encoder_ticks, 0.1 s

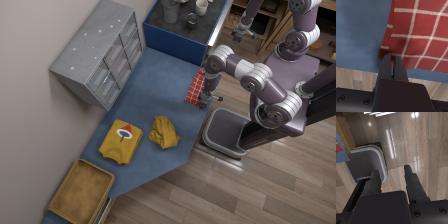R joints 30 36 33 111 -27 0 -3, 314 -336 923, 1 0 -100, 0 -100 0, 44. L joints -17 73 13 104 1 -9 16, 349 101 791, 0 0 -100, 0 -100 0, 8. Torso joints 839. Base. Camera 369 620 1957, 14 -30 -94, -91 -42 0
2390,2455,2418,3314,1742,2045,2013,44,1855,2874,2196,3233,2055,1940,2234,8,839,0,0,2048

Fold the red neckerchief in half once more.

2391,2456,2418,3314,1742,2045,2012,44,1852,2899,2199,3210,2058,1935,2234,11,839,0,0,2048
